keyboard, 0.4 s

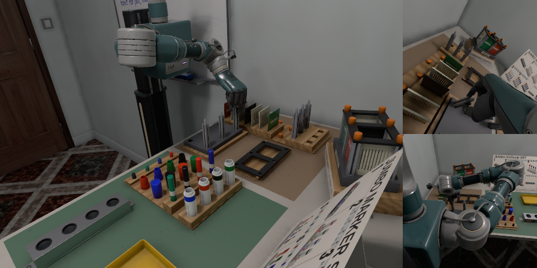R 96 377 903, -3 100 0, 71 2 -70, 8, tips 15 30 124, 16 61 125, 7 45 64, -10 42 57, -22 41 52. Base. Camera 490, -4 46 89, 100 8 0

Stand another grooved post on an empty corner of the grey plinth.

> d6 r42 s3 l1 z5 thumb 0 -2 0 index -1 6 0 middle 0 -1 4 ring 0 0 4 little 0 -2 5
